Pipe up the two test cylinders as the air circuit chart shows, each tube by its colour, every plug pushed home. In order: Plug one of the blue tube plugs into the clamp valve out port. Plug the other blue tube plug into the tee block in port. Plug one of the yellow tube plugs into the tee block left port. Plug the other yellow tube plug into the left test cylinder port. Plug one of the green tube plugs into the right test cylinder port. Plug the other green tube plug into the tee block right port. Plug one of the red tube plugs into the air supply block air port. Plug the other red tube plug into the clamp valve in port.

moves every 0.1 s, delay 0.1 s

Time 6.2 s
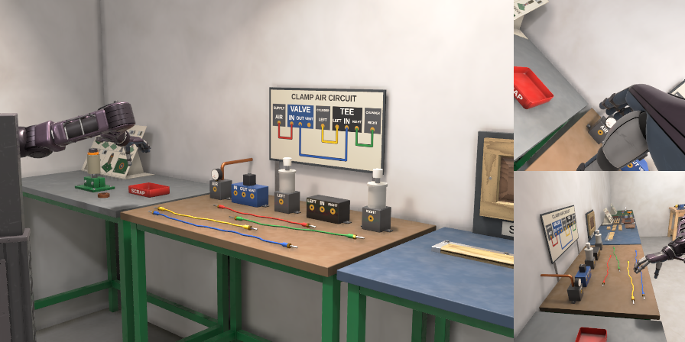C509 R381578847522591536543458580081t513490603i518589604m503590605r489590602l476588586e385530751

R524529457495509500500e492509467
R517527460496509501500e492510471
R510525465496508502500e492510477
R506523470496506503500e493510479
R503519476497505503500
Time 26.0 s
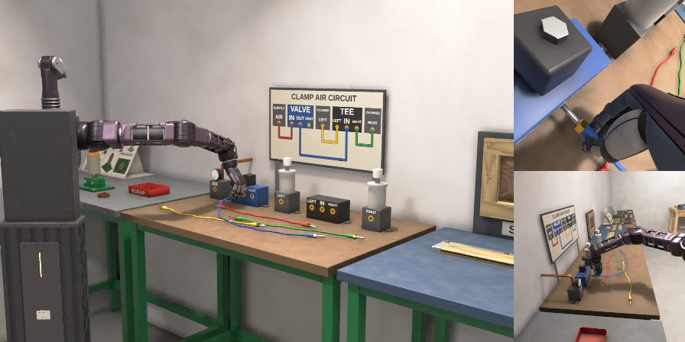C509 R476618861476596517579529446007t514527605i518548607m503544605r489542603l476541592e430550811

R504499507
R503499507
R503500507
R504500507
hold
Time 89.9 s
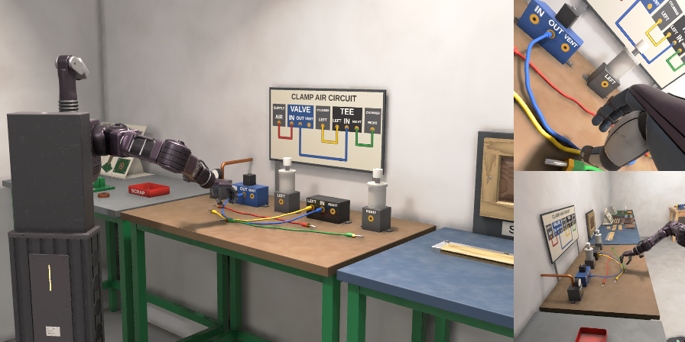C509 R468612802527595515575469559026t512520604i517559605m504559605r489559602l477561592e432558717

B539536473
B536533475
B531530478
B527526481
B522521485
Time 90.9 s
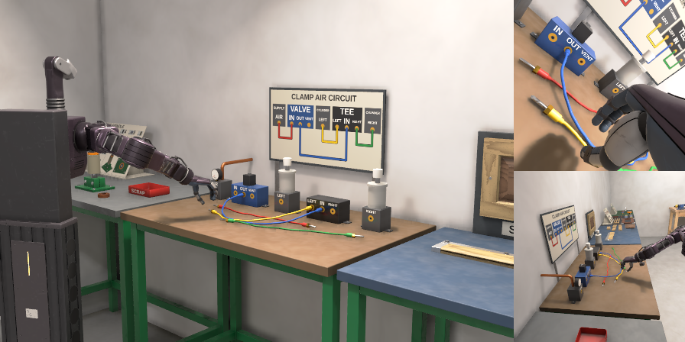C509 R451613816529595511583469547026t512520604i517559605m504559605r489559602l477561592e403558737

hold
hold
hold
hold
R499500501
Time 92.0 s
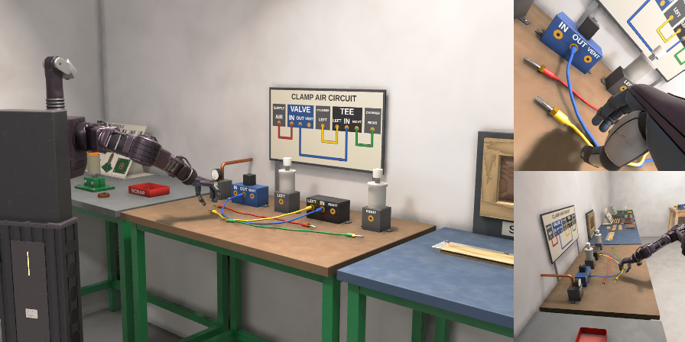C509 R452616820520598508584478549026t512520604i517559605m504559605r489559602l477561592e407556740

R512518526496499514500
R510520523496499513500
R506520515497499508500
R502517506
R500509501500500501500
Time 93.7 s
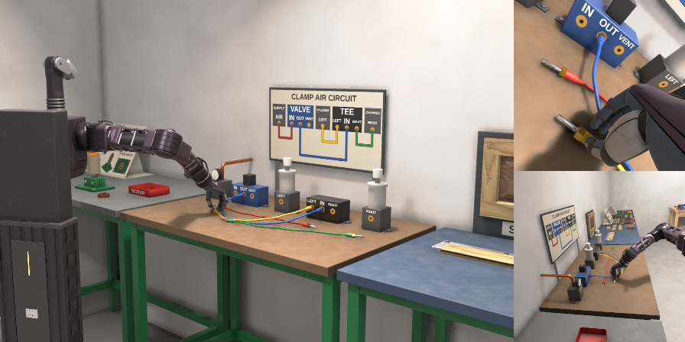C509 R457625832498600502586500551016t513527603i517555605m503556605r489555602l477556592e423553759

R503504501
R502506498e500504501
R502508497t500502500e499505499
R502506498
R500503498m500502501
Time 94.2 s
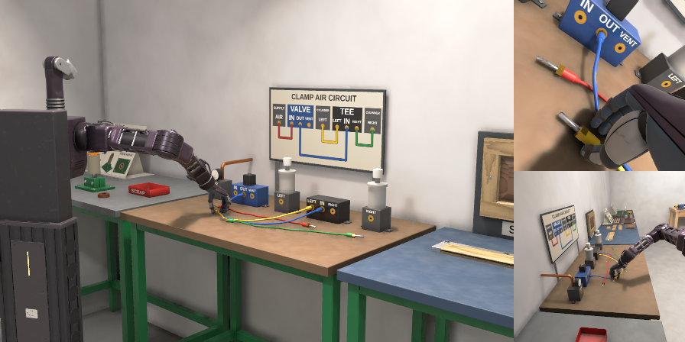C509 R459627832498600503586500551021t512522605i517556605m504554604r489557602l477558592e424554760

R500503498499500500500
Rm499503502
R500501499
R499492499500502501500m499504503
R498485499500504501500
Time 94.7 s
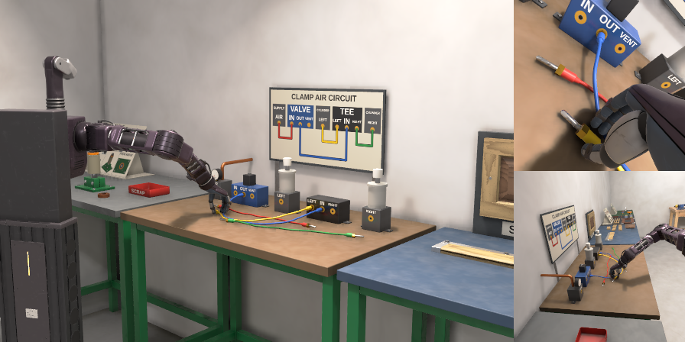C509 R460627832499600502586500551020t512522605i517556605m503556605r489557602l477558592e424554760

R497491500500505500500
R495502501500505500500m500499499
R493506500
R492505498
R494503497
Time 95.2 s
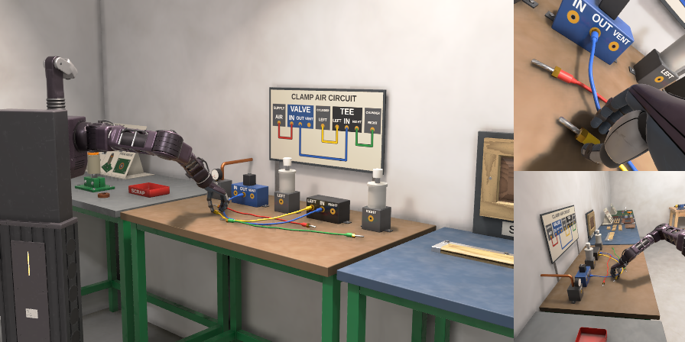C509 R458625831498600503589500545021t513523605i517556605m503557606r489557602l477558592e423554759

R497504497
R499505497
R501506497
hold
hold
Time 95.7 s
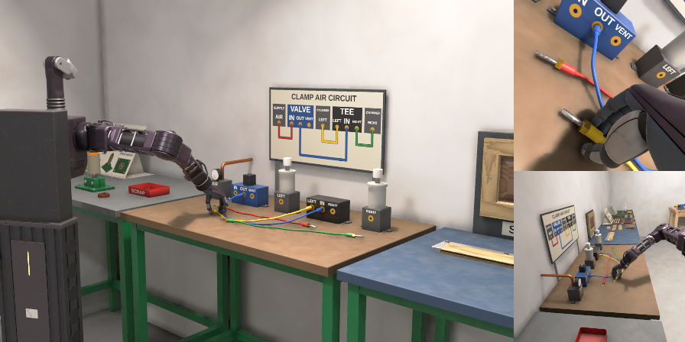C509 R457627830498600503589500545021t513522605i517556605m503556605r489557602l477558592e423554758

hold
R502501498499498500500t500506500i500495500m500495500r500494500l500495500
R503501496499496499500
R503501498t499506500i500495500m500495500r500494500l500494500
R502501500500499500500t499506500i500495500m500495500r500494500l500494500
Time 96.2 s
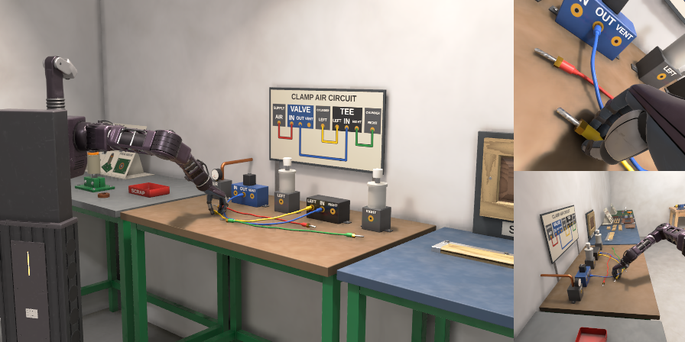C509 R458627829499600502587500548013t514527605i517552605m503552605r489551602l477554592e422554757

R502501501t499501500i500499500m500495500r500494500l500494500
Rt499501499m500495500r500494500l501494500
Rm500494500r501493499l501494500
Rt499505499i500498500m500499500r501497499
Rt499513497i500494499m500499499l500499500
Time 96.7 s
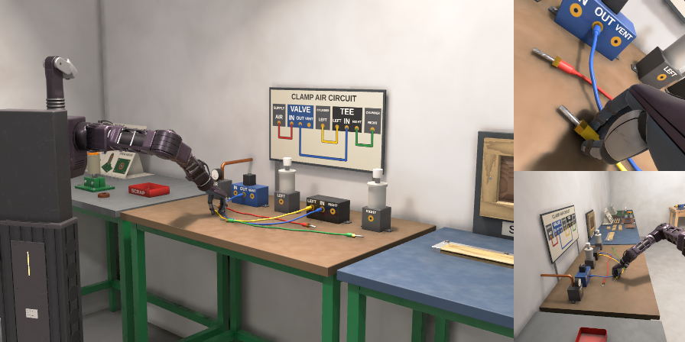C509 R459627829499600502587500549010t514525605i517551606m503545606r489543603l477544592e422553757

Rt500520494i500491497m501498498
Rt501524491i499488495m501495497r500498500l500500499
R500499501
R500491501501500498500t501523491l500499500
R499483501502500495500
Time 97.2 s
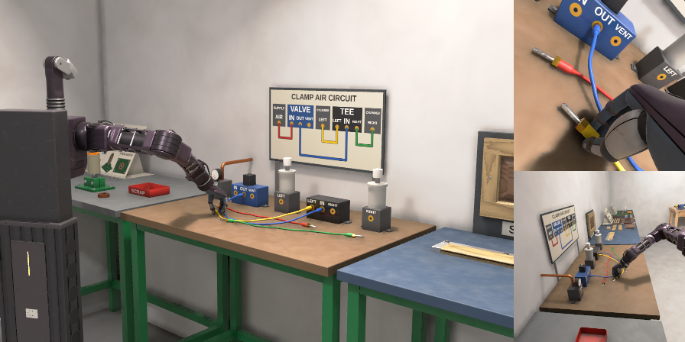C509 R459627829499600502587500549007t514529605i517550606m504546605r489544603l477543591e422553757

R497480500504500490500
R496481500507500485500
R497483499508500484500e486513483
R497485500507500485500e487514485
R498488500506500488500e489513489
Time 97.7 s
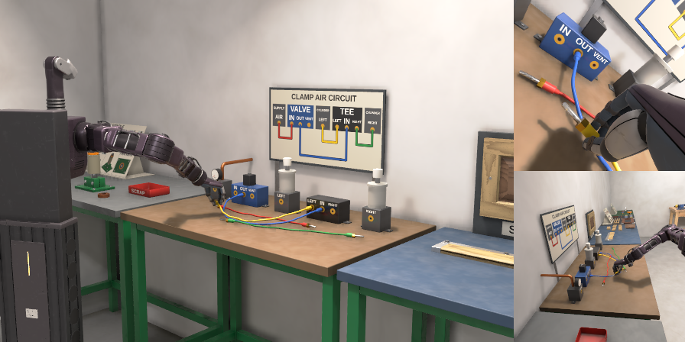C509 R459617829521597513584475547007t514529605i517550606m504547605r489544603l477543592e417556750

R498491501504500491500
R498495501502500495500
hold
hold
B499499501
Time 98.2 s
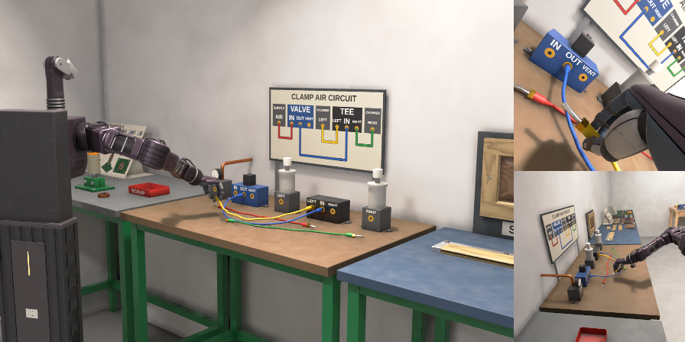C509 R458614829532593518581464546007t514529605i517550606m504547605r489544603l477543592e414560747

B494493510
B486482525
B477469542
B471461553
B469457558
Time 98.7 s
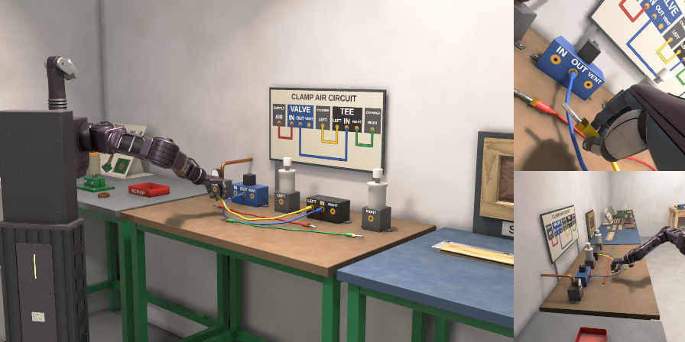C509 R462614833530593521576464553007t514529605i517550606m504547605r489543603l477543592e422560747

B470458557
B474464548
R497499503500500499500 B481475535
B491488518
hold
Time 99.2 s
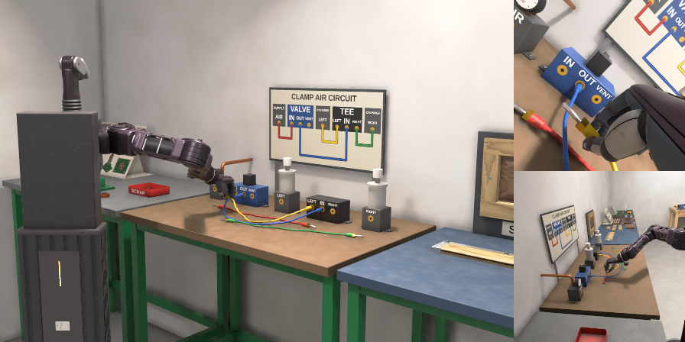C509 R469614841526593526566463566007t514529605i517550606m504547605r489543603l477543592e446560750

hold
hold
hold
hold
hold
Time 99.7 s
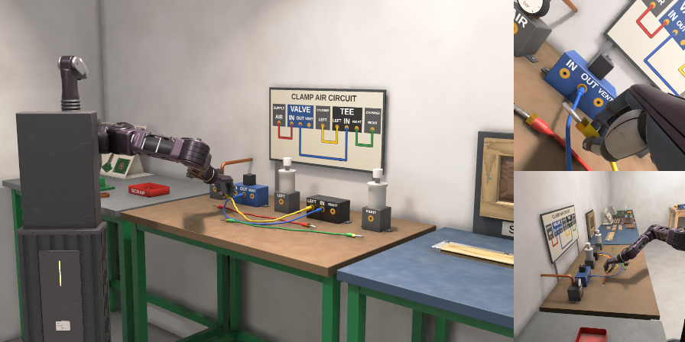C509 R468614841526593526566463566007t514529605i517550606m504547605r489543603l477543592e446560750

hold
R502498499500505502500
R508497496500511504500
R512496494499516507500
R515496492499520508500
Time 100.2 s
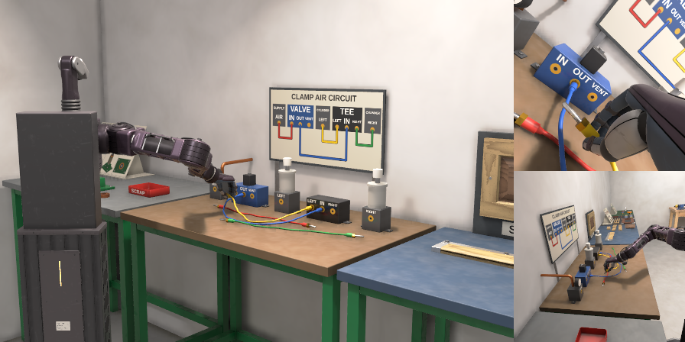C509 R470613840525594523574466558007t514529605i517550606m504547605r489543603l477543592e447560751

R517495491499522509500
R517495490499523509500
R517496490499524510500
R517497490499524510500e506494513
R518498490499524509500e507487514
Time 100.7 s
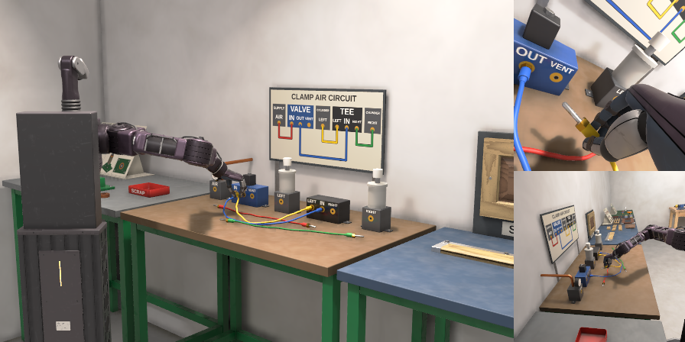C509 R479611834514598513596483522007t514529605i517550606m504547605r489543603l477543592e449560755

R518500490499523509500e508481518
R518501490499523510500e507484517
R518502490499524510500
R520503489499524509500
R522505488499523509500
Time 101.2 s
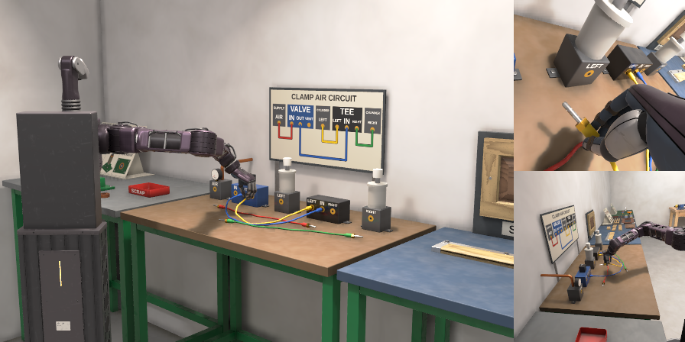C509 R489612828501600508598501478007t514529605i517550606m504547605r489543603l477543592e452553763

R527508485499522509500
R530510484499520508500
R528510486499515506500
R521508489499510503500
R511504493500505501500
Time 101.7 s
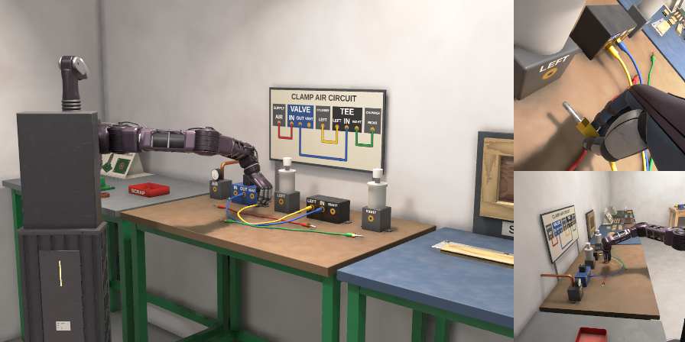C509 R504617821488599509583514446007t515529605i517551606m504547605r489543603l477543592e454553772

R502500497500502500500
R499499500
hold
hold
R505499506500498499500
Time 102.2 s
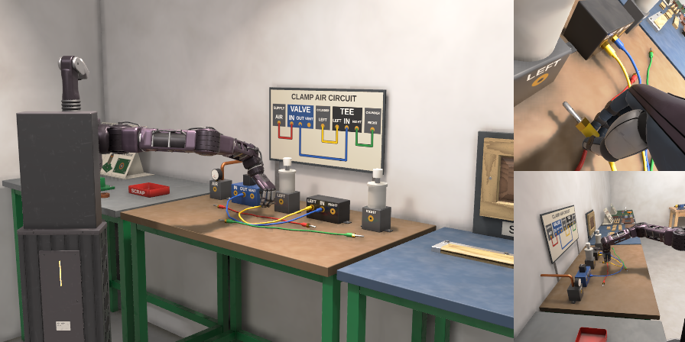C509 R506618820488599509581515443007t515529605i517551606m504547605r489543603l477543592e454553774

R510499512500497499500
R511500514500497499500
R510500513501498499500
R508499510
R505498508500499500500
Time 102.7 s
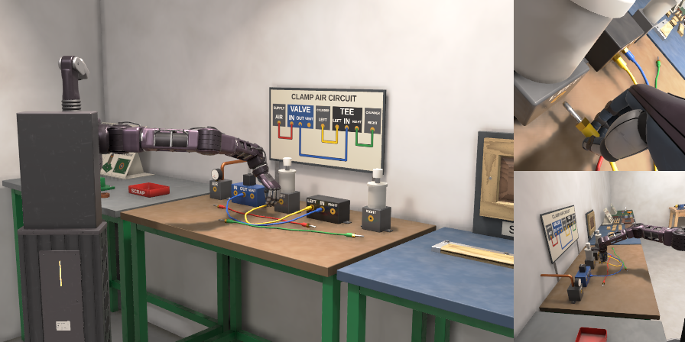C509 R511618825489599510583515446007t515529605i517551606m504547605r489543603l477543592e455553780

R504499507
R505499506
R505499507
R504499506
R503499507
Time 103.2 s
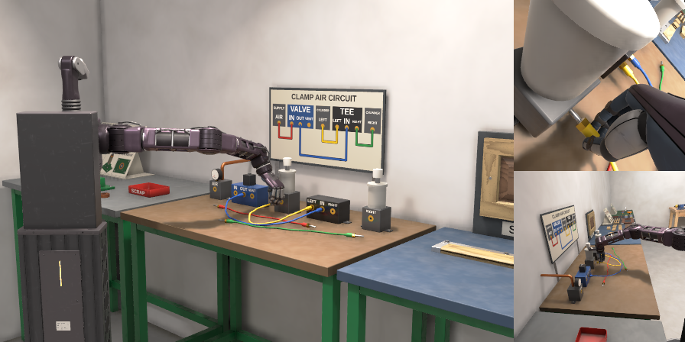C509 R514618828488599509583515447007t514529605i517551606m504547605r489543603l477543592e455554786

R503499508
R503500506
hold
R501499504
hold
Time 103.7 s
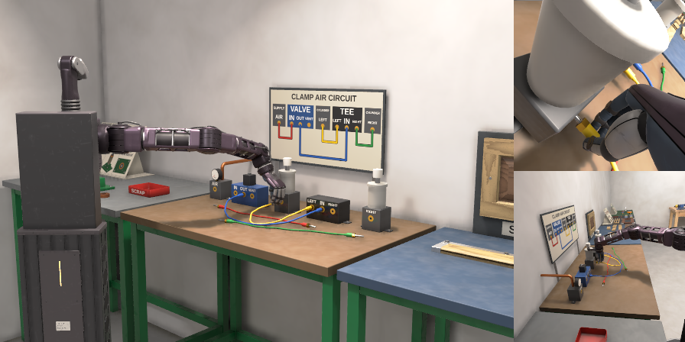C509 R515618830488599509583515447007t514529605i517551606m504547605r489543603l477543592e455554790

hold
R500499503
R499499501502500499500t500515494i500492497m500498498r500502500l499504500
R498500500505502496500t499503498i501499499m500504500r500508500l498509500
R498499499509504493500t499495499i501504499m500508500r500511500l500512500
R497499498512505491500t499494500i501504500m500509501r500509499
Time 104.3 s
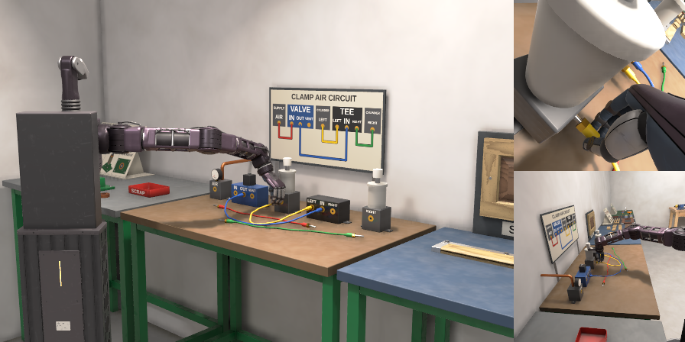C509 R515618830491599512583514446008t514529605i517551606m503548605r489546603l476547592e455554787

R496499498513505491500t499494500i501504500m500506500r500506499l500506500
R495499498513505491500t500497500i500502500m500502500l501503500
R496500498512505491500
R496500498512505491500t500501500
R496500498512505491500
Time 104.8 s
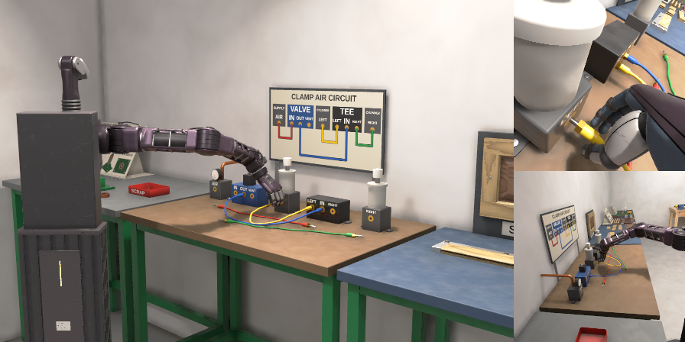C509 R515618830509594534580513442021t513522604i518556605m503556605r489556602l477557592e455553775

R496501498513506491500
R497501499513505491500
R497500499512505491500
R496500499511505492500
R497500500507503495500
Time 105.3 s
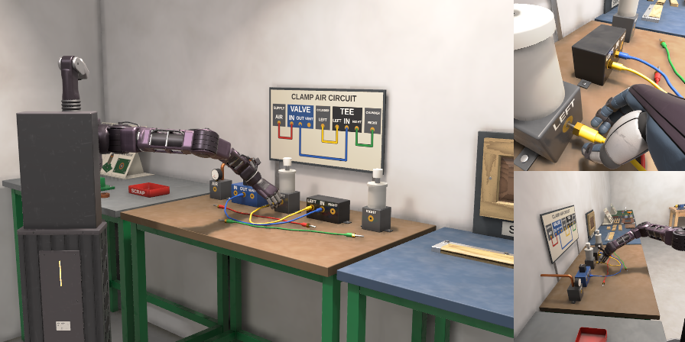C509 R514618829528580552577514437020t513523604i518556605m503556605r489556602l477557592e453553766

R499500500503501498500
hold
hold
Rt500504500i500496500m500495500r500495500l500495500
hold
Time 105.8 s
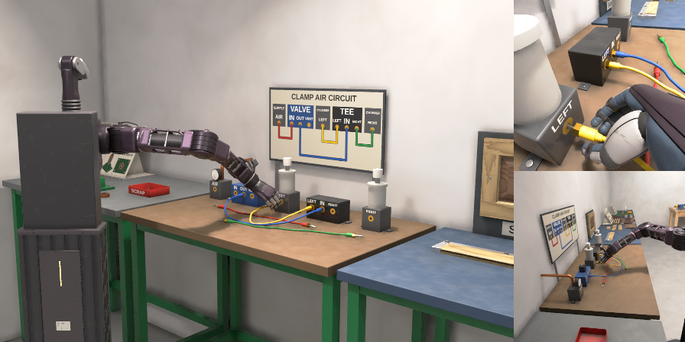C509 R514618829533575557576515436020t513523604i518556605m503556605r489556602l477557592e453554765

Rt500504500i500496500m500495500r500495500l500495500
Rt500504500i500495500m500495500r500495500l500495500
Rt500504500i500499500m500495500r500495500l500495500
Rt499500500i500501500m500494500r500495500l500495500
R498500501t501510497i500493498m500497498r500496500
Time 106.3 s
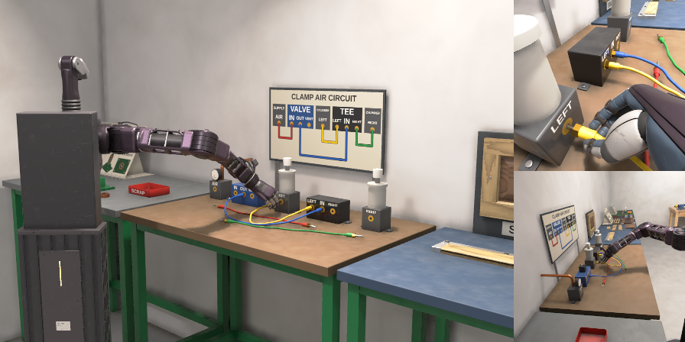C509 R514618829533575557576515436009t513528605i518552606m503548606r489547602l477548592e453554765

Rt504530485i499482493m500492495l500498500
Rt506539476i499477489m501489493
Ri499477489r500499500l500499500
R499500501m501488494r500499500
R499500502i499476489l500499500
